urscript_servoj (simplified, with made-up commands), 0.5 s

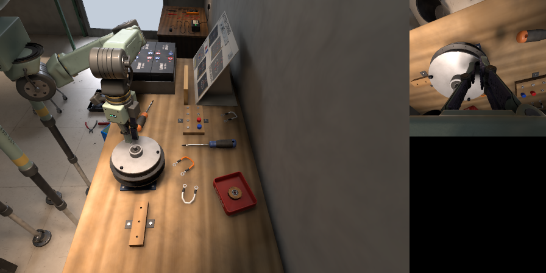R joints -20 106 69 113 67 102 106, 542 -265 118, 1 0 -100, 42 91 0, 8. Torso joints 595. Camera 649 -766 636, 18 66 -73, 98 -19 7
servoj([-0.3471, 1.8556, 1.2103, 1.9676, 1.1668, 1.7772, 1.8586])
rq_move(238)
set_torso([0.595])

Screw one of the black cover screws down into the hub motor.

servoj([-0.3103, 1.7912, 1.1709, 1.9746, 1.2006, 1.8372, 2.8965])
rq_move(243)
set_torso([0.596])
